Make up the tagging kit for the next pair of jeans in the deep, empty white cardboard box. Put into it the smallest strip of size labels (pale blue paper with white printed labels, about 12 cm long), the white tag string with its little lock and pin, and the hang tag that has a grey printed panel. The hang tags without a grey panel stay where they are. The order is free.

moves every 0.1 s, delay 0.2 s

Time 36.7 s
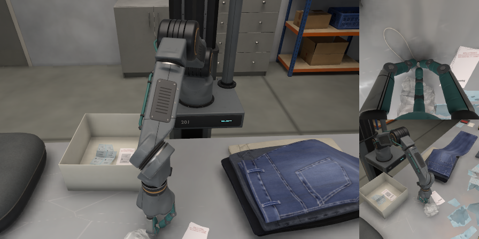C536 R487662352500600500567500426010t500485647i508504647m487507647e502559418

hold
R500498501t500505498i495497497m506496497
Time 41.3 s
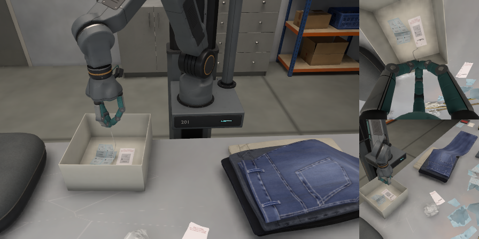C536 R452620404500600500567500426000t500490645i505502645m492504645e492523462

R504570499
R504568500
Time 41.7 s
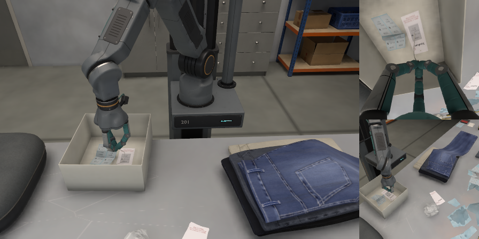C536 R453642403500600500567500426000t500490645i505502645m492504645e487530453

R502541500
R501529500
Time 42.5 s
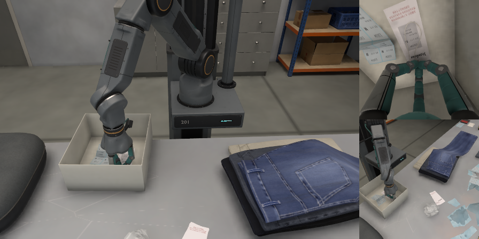C536 R454660403500600500567500426000t500490645i505502645m492504645e482537446

R500498501t500507496i490495493m511494493
Rt500494499i504503498m497502498
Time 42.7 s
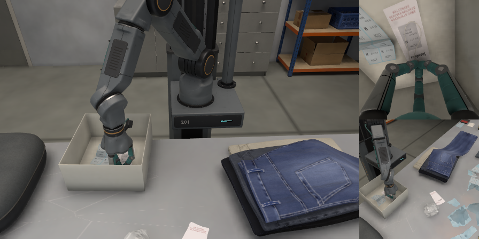C536 R454660403500600500567500426000t500490645i505502645m492504645e482537445

R500497501t500480501i520513501m482511501
R500497500i524515502m477514502
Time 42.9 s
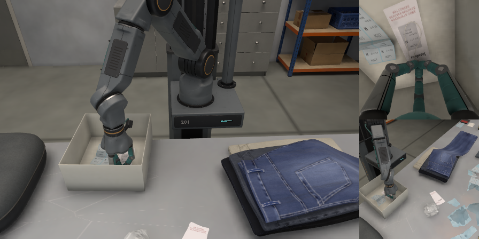C536 R454659403500600500567500426001t500489645i505502645m492504645e482537446

R500495500t500480502i522513503
R500494500
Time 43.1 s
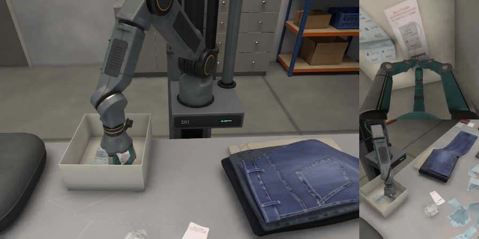C536 R454659403500600500567500426031t500475646i518511646m480511646e482537446

R500490500t500494500
R500486500
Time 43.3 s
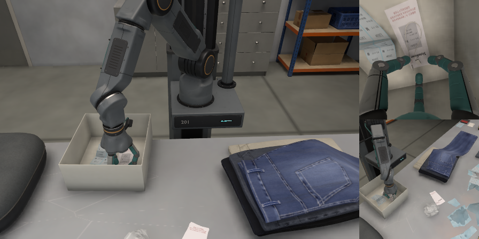C536 R454658403500600500567500426051t500466647i529517647m471517647e483536446

R500478500
R500470501
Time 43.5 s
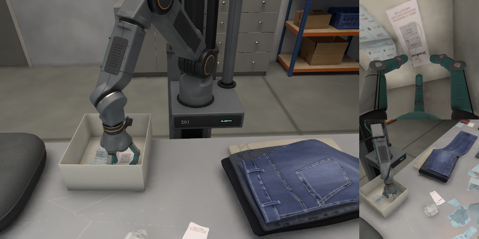C536 R454657403500600500567500426055t500464647i530517647m469518647e483536447

R500459501
R501450501
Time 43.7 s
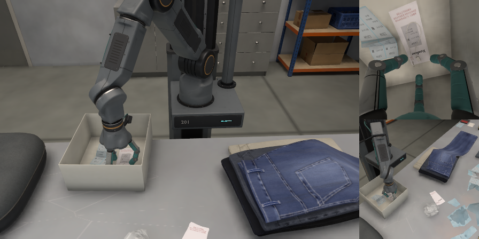C536 R454653403500600500567500426055t500464647i530518647m469518647e484534449

R501441502
R502436503
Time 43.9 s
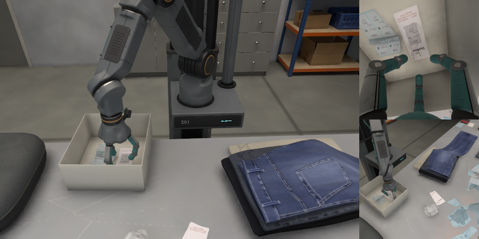C536 R454645403500600500567500426055t500464647i530518647m469518647e487531452

R504435507
R505437510
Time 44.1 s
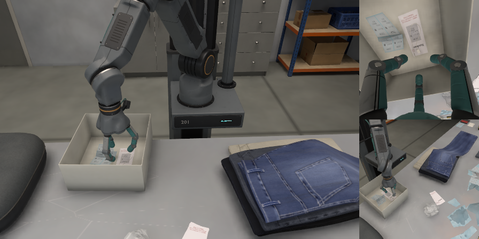C536 R454636404500600500567500426055t500464647i530518647m469518647e490527456

R508446515
R510457518
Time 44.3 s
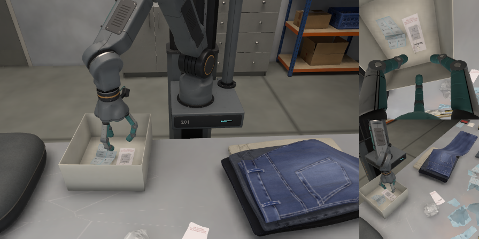C536 R455625405500600500567500426055t500464647i530518647m469518647e493523461

R511472519
R510484517
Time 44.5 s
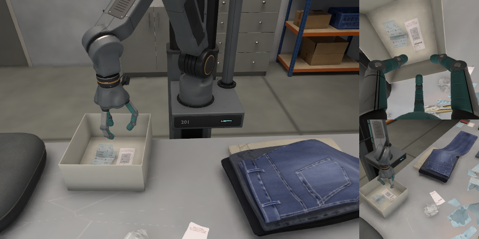C536 R456618407500600500567500426055t500464647i530518647m469518647e496521466

R507493512
hold
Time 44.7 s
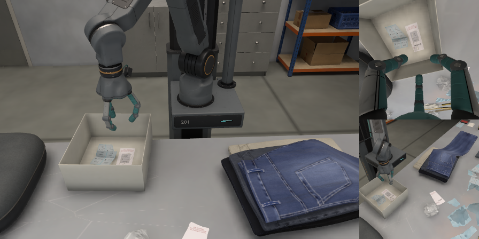C536 R458614410500600500567500426055t500464647i530518647m469518647e498519469

hold
hold
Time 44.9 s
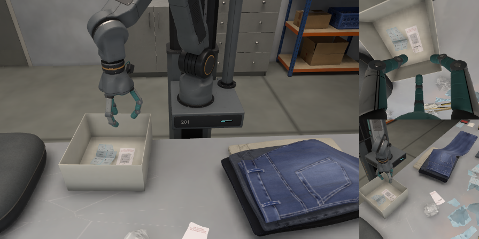C536 R459614412500600500567500426055t500464647i530518647m469518647e499518471

R500499500
hold
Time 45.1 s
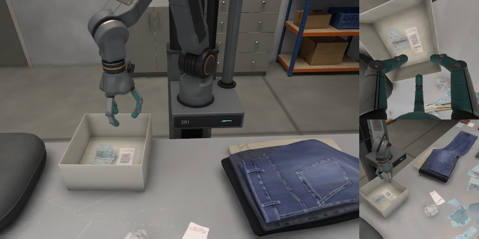C536 R459614412500600500567500426055t500464647i530518647m469518647e499518471

hold
hold
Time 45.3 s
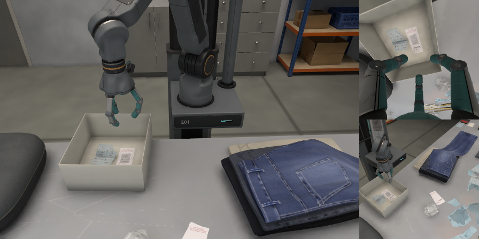C536 R459614412500600500567500426055t500464647i530518647m469518647e499518471

hold
R500500499
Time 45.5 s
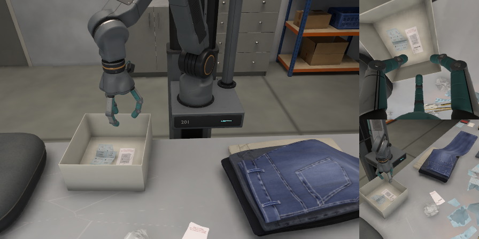C536 R459614412500600500567500426055t500464647i530518647m469518647e499518471

hold
hold
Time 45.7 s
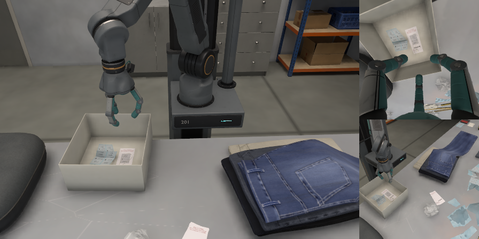C536 R459614412500600500567500426055t500464647i530518647m469518647e499518471

hold
hold
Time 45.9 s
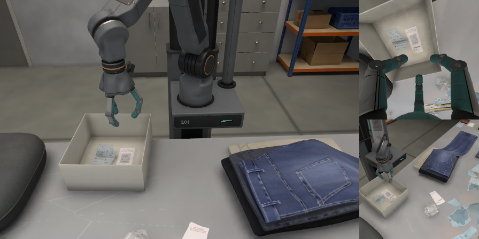C536 R459614412500600500567500426055t500464647i530518647m469518647e499518470

hold
hold
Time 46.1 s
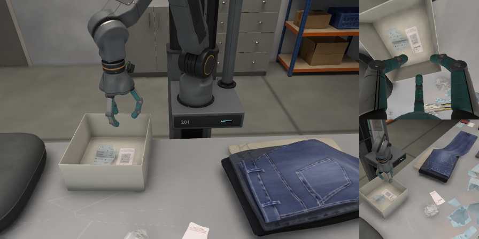C536 R459614412500600500567500426055t500464647i530518647m469518647e499518470

hold
hold
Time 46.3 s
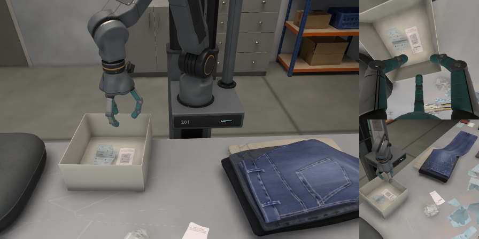C536 R459614412500600500567500426055t500464647i530518647m469518647e499518470

hold
hold
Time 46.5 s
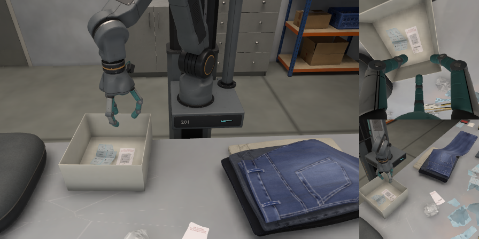C536 R459614412500600500567500426055t500464647i530518647m469518647e499518470

hold
hold
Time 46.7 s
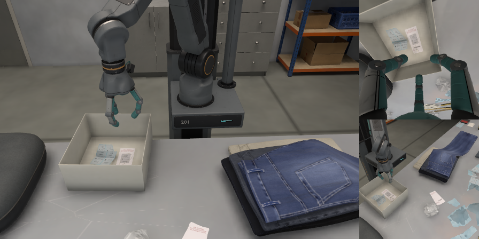C536 R459614412500600500567500426055t500464647i530518647m469518647e499518470

done
